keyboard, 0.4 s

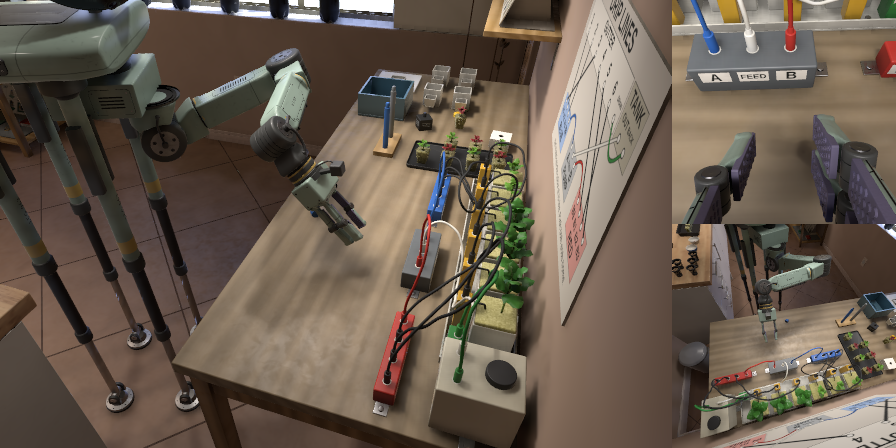R 29 622 756, 64 73 -23, -35 1 -94, 40. Base. Camera 724, -1 63 78, 100 1 0

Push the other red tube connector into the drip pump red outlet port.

> a42 w67 i16 e22 j24
